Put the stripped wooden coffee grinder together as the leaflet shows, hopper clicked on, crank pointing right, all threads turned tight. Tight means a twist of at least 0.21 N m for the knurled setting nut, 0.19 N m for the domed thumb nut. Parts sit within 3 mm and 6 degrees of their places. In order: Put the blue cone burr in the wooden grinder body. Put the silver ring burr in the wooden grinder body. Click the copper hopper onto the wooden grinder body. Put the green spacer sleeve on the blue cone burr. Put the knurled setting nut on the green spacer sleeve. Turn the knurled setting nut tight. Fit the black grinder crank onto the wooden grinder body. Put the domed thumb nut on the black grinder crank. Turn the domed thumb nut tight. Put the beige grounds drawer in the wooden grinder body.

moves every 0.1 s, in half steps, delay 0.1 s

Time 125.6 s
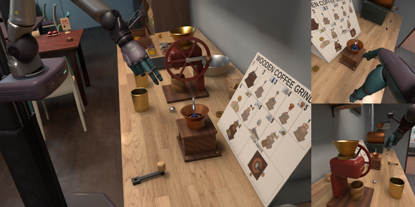C528 R480606508543590511524500403096t515488623i524606624m506607625r490540566l478539560e387496535

R417498590505524473500
R437498569503520477500
R461498540
hold
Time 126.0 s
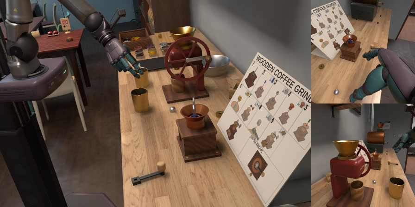C528 R467606522557582506511500401096t515488623i524606624m506607625r490540566l478539560e381494539

R493500505
hold
hold
hold
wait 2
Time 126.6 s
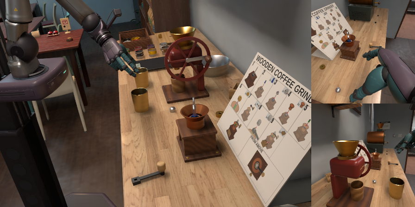C528 R466606524558581506510500400096t515488623i524606624m506607625r490540566l478539560e381494539

R499500497
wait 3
B500499500
B502494503
B506484508
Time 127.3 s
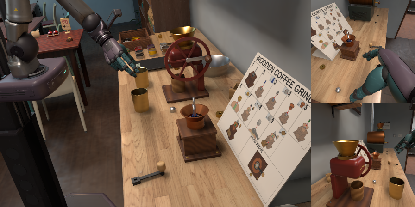C528 R466606524558581506510500400096t515488623i524606624m506607625r490540566l478539560e381494539

B510473513
B513464518
B516456522
B519449526
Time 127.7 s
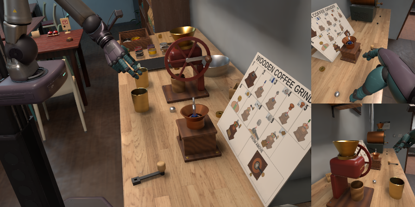C528 R470606516558581508514500401096t515488623i524606624m506607625r490540566l478539560e385494525

B522443529
B523440530
B524439531
B524439531
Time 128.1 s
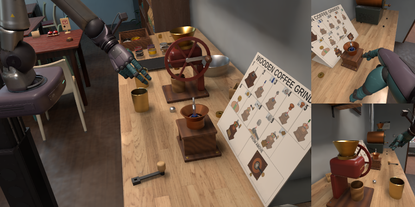C528 R478606500557581513523500403096t515488623i524606624m506607625r490540566l478539560e393494502

B523440530
B520444528
B518450525
B516457522
